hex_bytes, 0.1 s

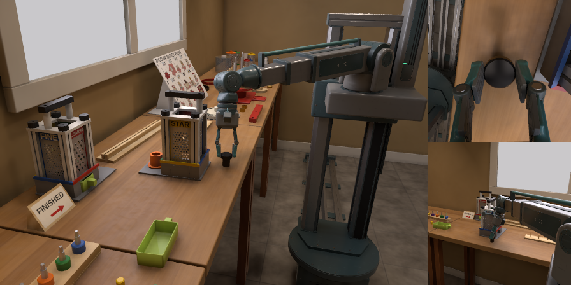R 48 456 1056, 0 97 -26, -100 0 -1, 36. Base. Camera 508, 1 37 93, 100 -2 0

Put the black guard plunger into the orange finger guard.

75F81D75C8017FE759B47800800800
